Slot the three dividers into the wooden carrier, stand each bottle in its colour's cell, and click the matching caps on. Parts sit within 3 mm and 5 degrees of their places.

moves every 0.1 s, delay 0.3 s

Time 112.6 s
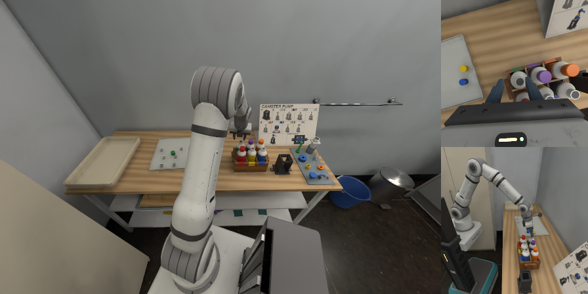C542 R524635423506595531599500483047e496529330 E428543

R456528517492515504500
R457531516493515504500
R458533516493515504500
R458534515493515504500
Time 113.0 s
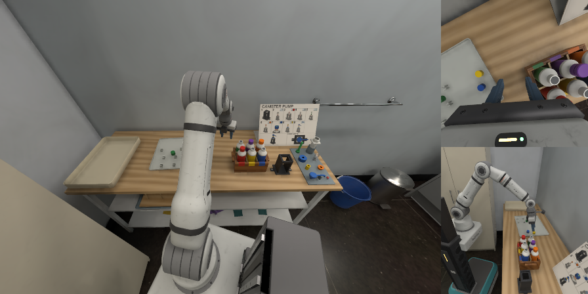C543 R504642430508598519593499464047e489536341 E428543

R459535515493515505500
R460535515494514505500
R462534515495512505500
R470527512497508504500
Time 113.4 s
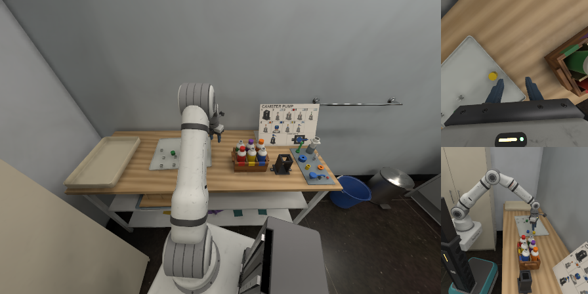C543 R485657437505600506582499443047e482549354 E428543

R480519508499504502500
R491508503
R496503501
hold
